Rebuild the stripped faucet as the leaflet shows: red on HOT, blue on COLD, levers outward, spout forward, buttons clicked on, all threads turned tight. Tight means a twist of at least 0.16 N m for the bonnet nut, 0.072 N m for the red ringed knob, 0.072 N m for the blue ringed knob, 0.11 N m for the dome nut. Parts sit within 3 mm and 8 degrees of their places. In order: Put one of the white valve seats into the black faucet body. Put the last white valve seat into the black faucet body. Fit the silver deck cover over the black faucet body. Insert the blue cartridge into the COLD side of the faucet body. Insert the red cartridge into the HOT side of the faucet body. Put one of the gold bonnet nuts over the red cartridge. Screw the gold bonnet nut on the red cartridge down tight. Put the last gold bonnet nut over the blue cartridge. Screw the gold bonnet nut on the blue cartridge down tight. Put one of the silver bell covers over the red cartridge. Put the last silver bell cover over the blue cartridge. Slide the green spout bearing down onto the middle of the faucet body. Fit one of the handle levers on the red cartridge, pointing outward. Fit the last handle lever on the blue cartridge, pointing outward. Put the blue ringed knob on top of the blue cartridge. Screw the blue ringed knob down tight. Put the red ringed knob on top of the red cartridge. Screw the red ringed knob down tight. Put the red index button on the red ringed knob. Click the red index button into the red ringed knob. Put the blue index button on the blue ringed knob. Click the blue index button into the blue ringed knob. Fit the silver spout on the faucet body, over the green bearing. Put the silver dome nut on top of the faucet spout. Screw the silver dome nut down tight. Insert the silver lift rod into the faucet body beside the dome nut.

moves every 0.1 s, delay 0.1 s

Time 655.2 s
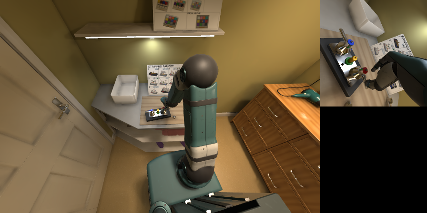C552 R515674385518598511458497591018t515524624i515570626m506543574e528545313 E488552

R511501501496515509500
R511502501496514509500
R510502501496514508500
R509502501497513507500
R508501501498510506500
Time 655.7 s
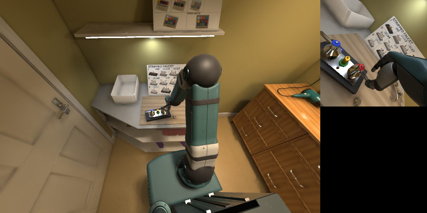C552 R519675385504600502483499598018t515524624i515570626m506543574e531546314 E488552

R506500501499507504500
hold
R501500500
hold
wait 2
R500508499499500500500
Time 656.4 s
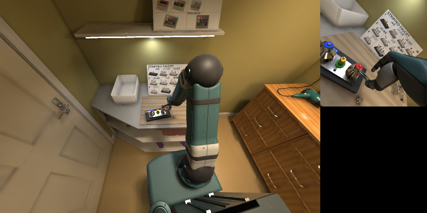C552 R520675385500600501489499599018t515524624i515570626m506543574e532546314 E488552

R499515499
R499516502
R499512505
R498507507
R497503509
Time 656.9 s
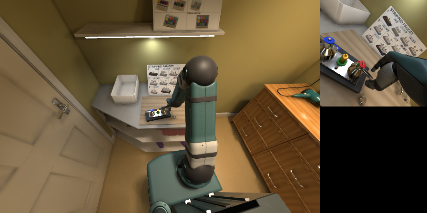C552 R520681386500600500489500599018t515524624i515570626m506543574e531550320 E488552

R497500510
R498499510
R498499510t501503500
R498500509
R498500507t502508499
